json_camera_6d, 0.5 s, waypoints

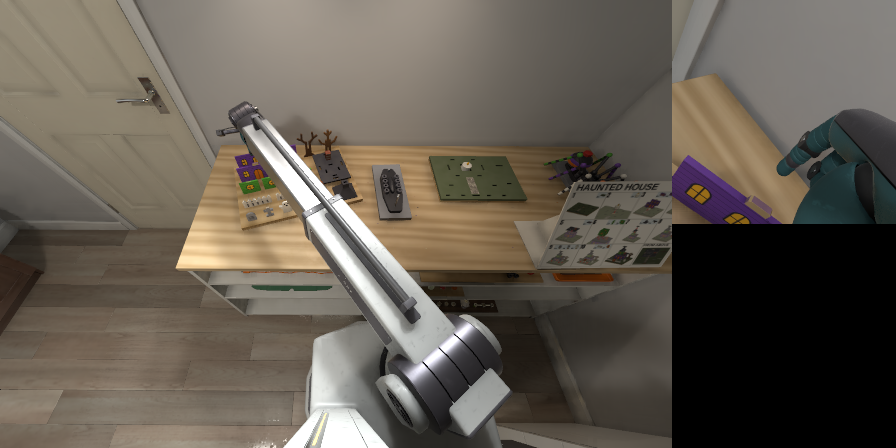R -329 -302 989, -1 54 84, -30 -81 51, 26, tips 21 14 122, 21 83 122, 6 29 74, -8 26 70, -17 29 63. Base. Head 0 57. Camera 799, 0 -54 -84
{"arm": {"position": [-0.329, -0.302, 0.989], "rotation": [-0.955, 0.242, -0.172, -0.296, -0.805, 0.513], "gripper": 0.026, "thumb": [0.021, 0.014, 0.122], "index": [0.021, 0.083, 0.122], "middle": [0.006, 0.029, 0.074], "ring": [-0.008, 0.026, 0.070], "little": [-0.017, 0.029, 0.063]}, "base": [0.000, 0.000, 0.000], "head": [0.000, 1.000]}

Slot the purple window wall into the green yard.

{"arm": {"position": [-0.329, -0.302, 0.989], "rotation": [-0.955, 0.242, -0.172, -0.297, -0.805, 0.513], "gripper": 0.007, "thumb": [0.022, 0.027, 0.123], "index": [0.021, 0.069, 0.123], "middle": [0.006, 0.029, 0.074], "ring": [-0.008, 0.026, 0.068], "little": [-0.017, 0.030, 0.064]}, "base": [0.000, 0.000, 0.000], "head": [0.000, 0.999]}
